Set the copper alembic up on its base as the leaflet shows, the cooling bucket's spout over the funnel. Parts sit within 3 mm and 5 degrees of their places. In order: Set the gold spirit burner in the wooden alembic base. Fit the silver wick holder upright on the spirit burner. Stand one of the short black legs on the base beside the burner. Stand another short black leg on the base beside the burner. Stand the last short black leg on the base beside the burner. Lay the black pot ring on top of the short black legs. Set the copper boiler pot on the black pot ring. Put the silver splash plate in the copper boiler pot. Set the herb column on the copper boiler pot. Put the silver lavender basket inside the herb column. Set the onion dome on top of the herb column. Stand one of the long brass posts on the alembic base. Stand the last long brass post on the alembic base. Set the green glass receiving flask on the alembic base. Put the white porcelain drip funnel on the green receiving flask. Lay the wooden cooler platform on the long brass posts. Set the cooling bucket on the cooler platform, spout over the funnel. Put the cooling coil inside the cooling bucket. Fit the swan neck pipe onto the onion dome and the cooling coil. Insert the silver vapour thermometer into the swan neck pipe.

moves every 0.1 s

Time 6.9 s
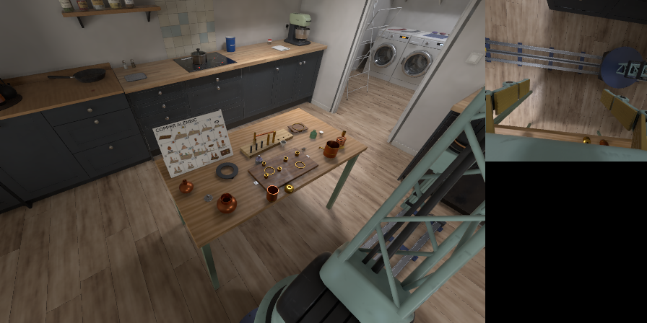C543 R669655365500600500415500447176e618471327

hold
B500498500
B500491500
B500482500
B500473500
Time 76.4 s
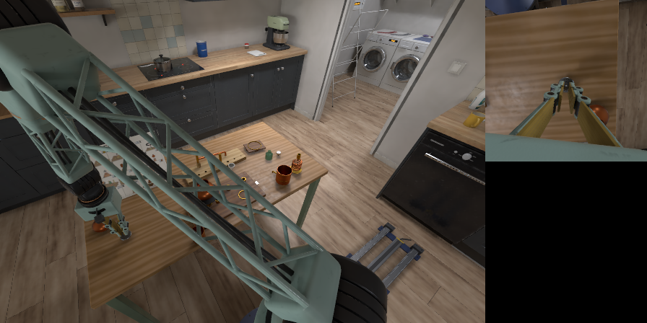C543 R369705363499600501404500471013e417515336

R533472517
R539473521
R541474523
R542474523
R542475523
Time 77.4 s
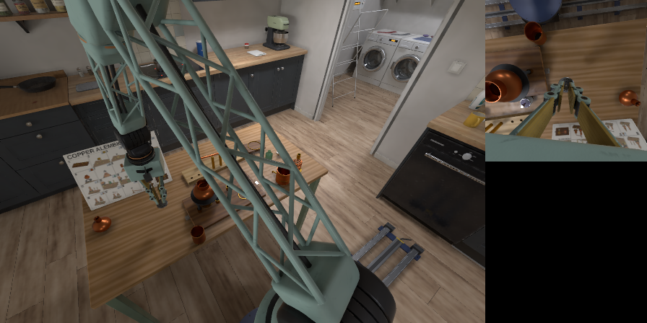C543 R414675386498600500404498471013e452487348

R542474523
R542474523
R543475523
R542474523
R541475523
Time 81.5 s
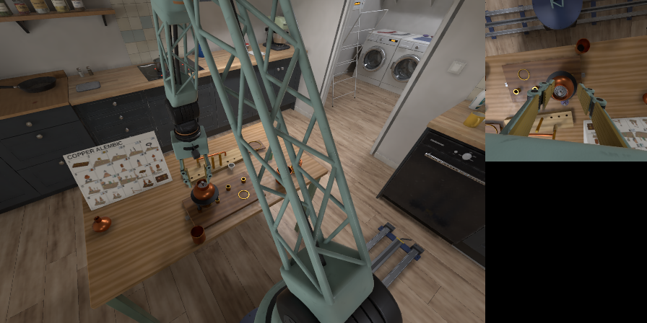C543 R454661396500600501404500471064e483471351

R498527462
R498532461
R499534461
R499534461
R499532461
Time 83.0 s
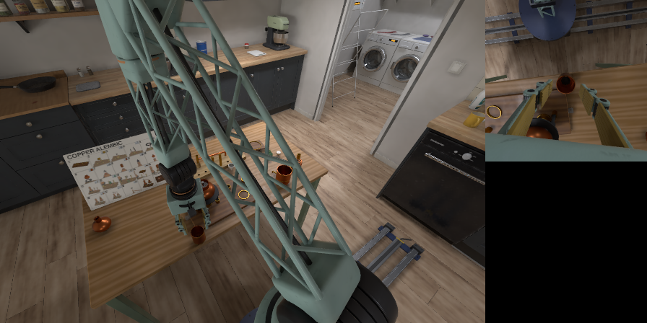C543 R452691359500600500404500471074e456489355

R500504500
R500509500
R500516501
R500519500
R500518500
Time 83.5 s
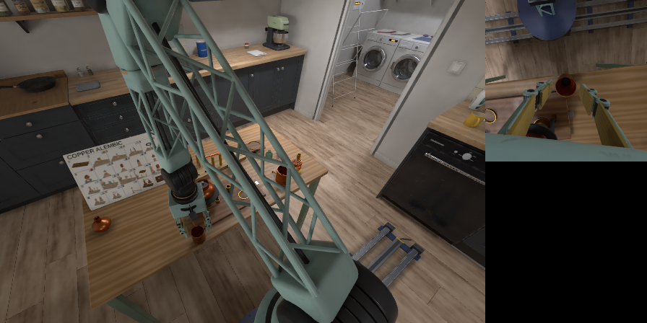C543 R452698359500600499404500471074e453495358

R500515500500500500476
R501510500
R501506500
R500503500
hold
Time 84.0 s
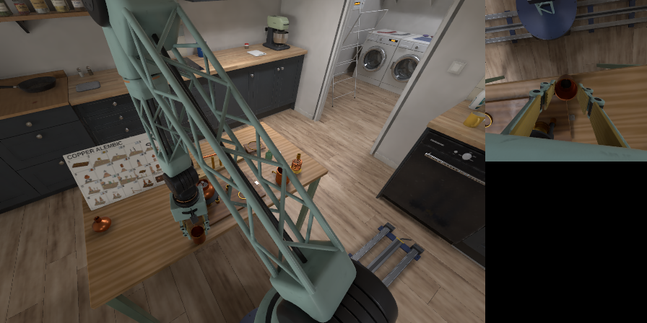C543 R453702359500600499404500471057e451500362

hold
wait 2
R500493500501500500490
R500485500
R500472501500500500500
R500463506
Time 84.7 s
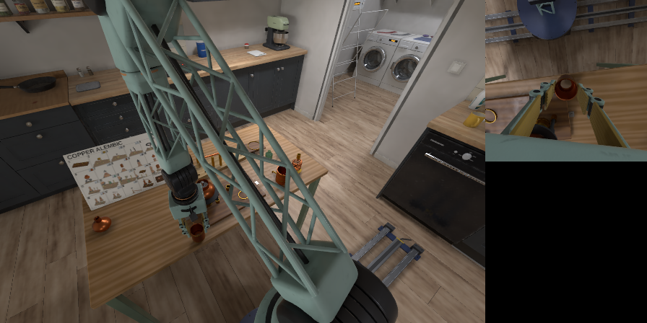C543 R452696359500600501404500471057e454493357

R501458516
R501459527
R502459533
R502457534
R502457535
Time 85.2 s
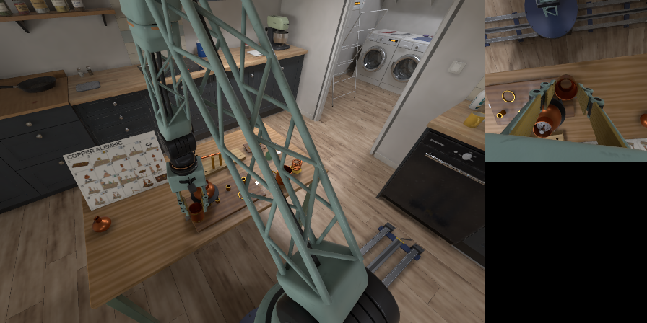C543 R453673373500600499404499471057e473475349

R502458535
R502458534
R502458534
R501461534
R502467533
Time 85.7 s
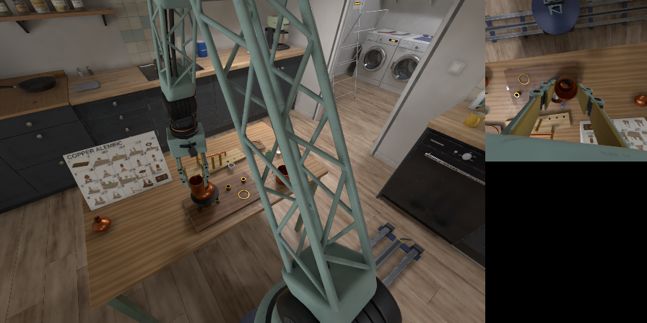C543 R454651391500600499404499471057e488464342

R501482534
R501498535
R501514529
R502522520
R501521510
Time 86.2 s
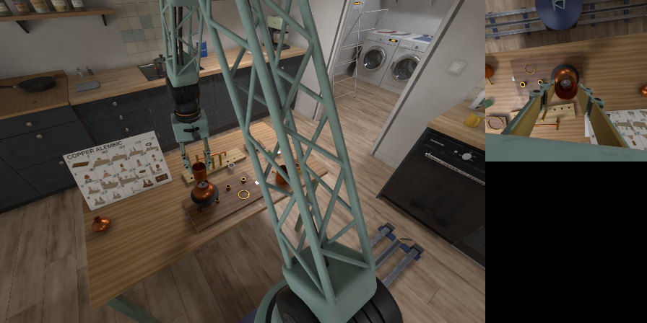C543 R455649405500600498404499471057e489468350

R500515503
R500507499
hold
hold
R500500500
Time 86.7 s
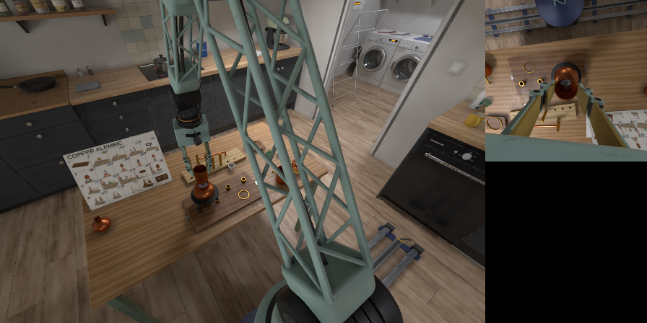C543 R455655407500600500404500471057e487470352

hold
hold
hold
R500503500
R500506500
R500509500
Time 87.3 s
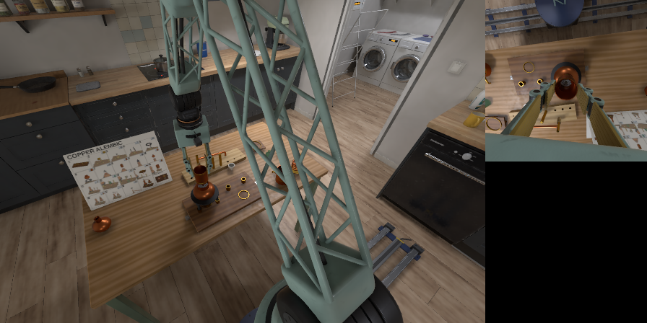C543 R455656407500600500404500471057e487471353

R500509500
R500511500
R500512500
R500509500
R500505500
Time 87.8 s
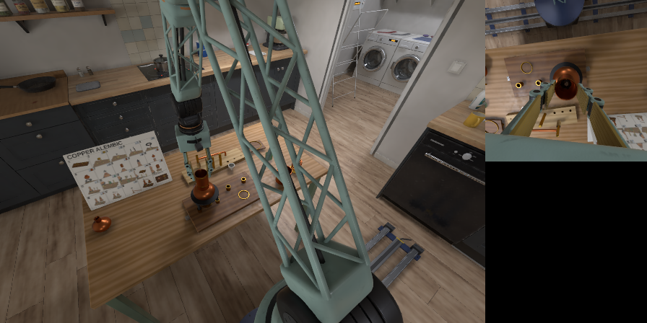C543 R455662407500600500404500471057e485475357

hold
hold
R500501500500500500510
R499501500500500500509
hold
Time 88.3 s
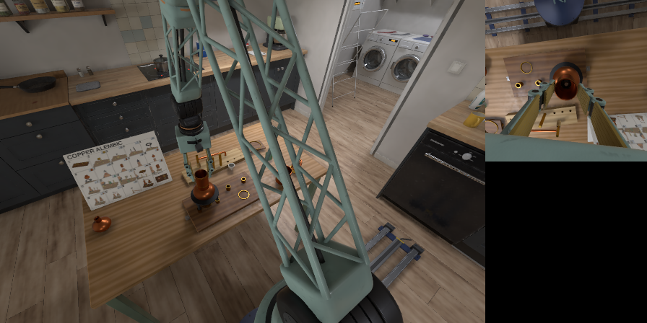C543 R455662407500600500404500471061e485475357

R500500500
hold
hold
hold
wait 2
R500493500
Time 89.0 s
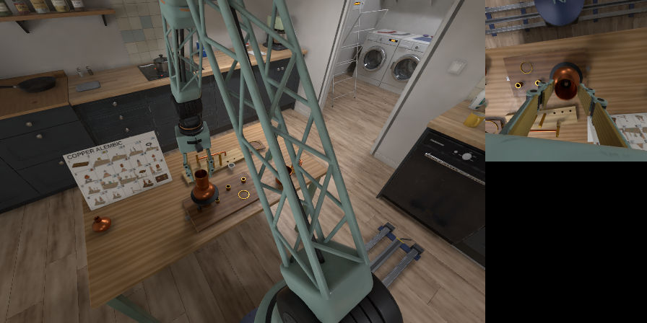C543 R455663407500600500404500471066e485475357

R500485500
R500475500
R499469502
R495468508499498499500
R490473515498496499464
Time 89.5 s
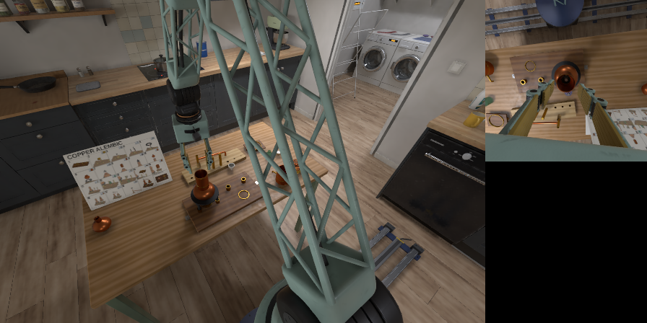C543 R454649409500600500405500470066e489468350

R484487524497495499500
R483501527496495499500
R483519527497495499500
R485533523498495499500
R488543518499495499500
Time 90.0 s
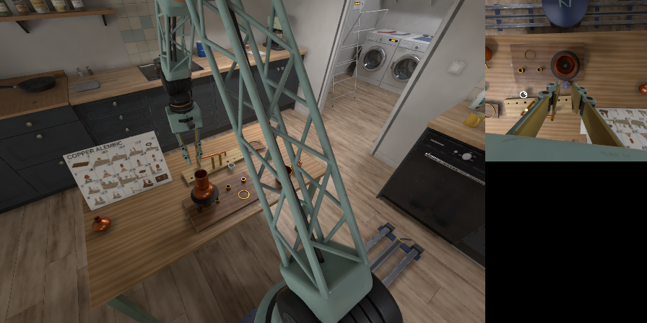C543 R446652421502600494408500461030e483478360

R490549515500496500500
R493552512500498500500
R494552510500498501500
R495552509501498501500
R495549508501498500500
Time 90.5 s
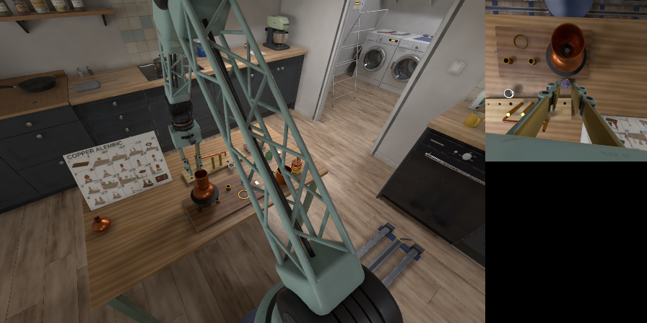C543 R443676427504600491410500457030e473497376

R495542506
R496535505501499501500
R498523504501499501500
R499514503
R500507501
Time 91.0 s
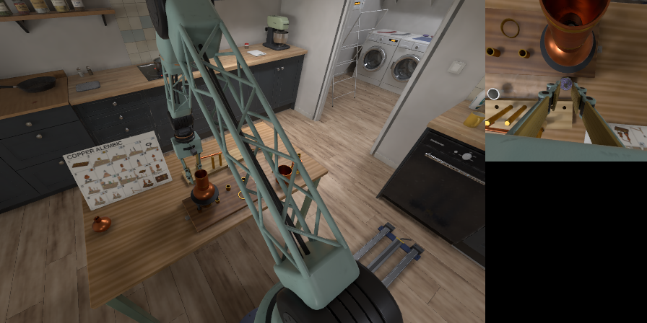C543 R441694430504600491411500455030e469510384

hold
hold
hold
hold
R500505500
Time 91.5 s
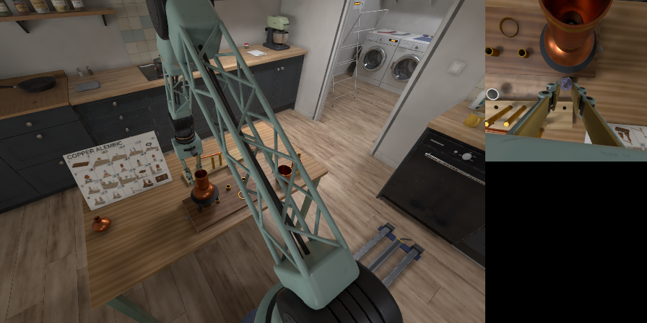C543 R441695430504600492411500455030e469510384

R500510500
R500515500
R500516500
R500513500
R500508500
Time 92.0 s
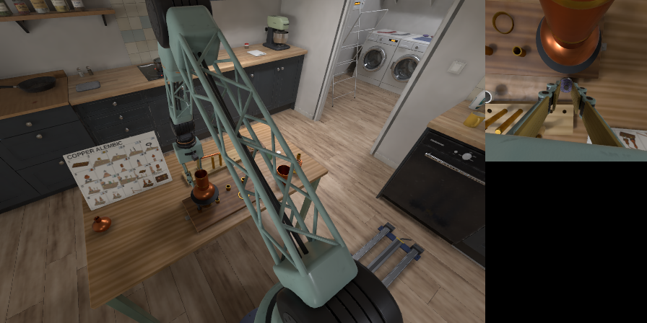C543 R441702430504600492411500455030e467515387

hold
R500501500
hold
R500500500500500500478
hold
hold
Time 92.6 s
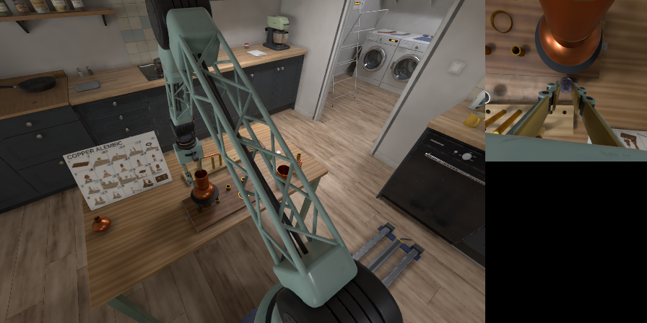C543 R441702430504600492411500455026e467515387

hold
hold
hold
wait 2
R500494500
R500486500
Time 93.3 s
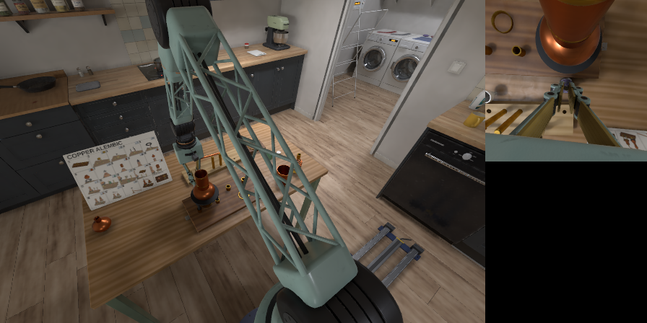C543 R441702430504600492411500455013e467515386

R500471499
R501460499
R502451498
R502449498
R502448497
